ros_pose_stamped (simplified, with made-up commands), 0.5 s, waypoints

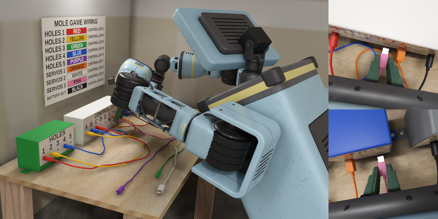R 744 -240 51, 37 11 -92, 31 -95 1, 15. L 669 13 51, 38 12 -92, 30 -95 0, 15. Base. Camera -250 966 506, 56 -77 -30, -80 -60 6
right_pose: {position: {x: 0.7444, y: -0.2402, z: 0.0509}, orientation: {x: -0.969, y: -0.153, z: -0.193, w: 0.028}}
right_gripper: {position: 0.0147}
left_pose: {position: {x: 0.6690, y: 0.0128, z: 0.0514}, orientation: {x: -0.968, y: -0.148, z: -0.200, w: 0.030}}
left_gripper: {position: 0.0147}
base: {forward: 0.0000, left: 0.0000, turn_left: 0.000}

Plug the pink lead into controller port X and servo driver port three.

right_pose: {position: {x: 0.7667, y: -0.2346, z: 0.0488}, orientation: {x: -0.968, y: -0.152, z: -0.195, w: 0.031}}
right_gripper: {position: 0.0000}
left_pose: {position: {x: 0.6908, y: 0.0206, z: 0.0484}, orientation: {x: -0.968, y: -0.148, z: -0.201, w: 0.030}}
left_gripper: {position: 0.0000}
base: {forward: -0.0003, left: 0.0000, turn_left: -0.001}
